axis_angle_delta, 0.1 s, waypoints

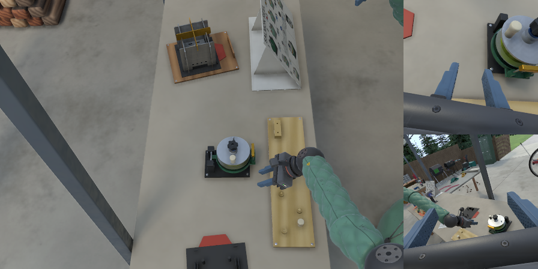R 687 -108 560, 44 89 -7, 89 -45 -12, 110. L 788 355 129, 69 15 -70, 22 -98 0, 38. Camera 589 1027 1484, 29 -47 -83, -92 -37 -10

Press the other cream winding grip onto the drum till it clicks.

right position: 0.1 0.0 -0.1; rotation: 0.87 -0.37 -0.31 0.1
left position: -4.9 2.1 -1.3; rotation: 0.06 0.00 -1.00 2.7
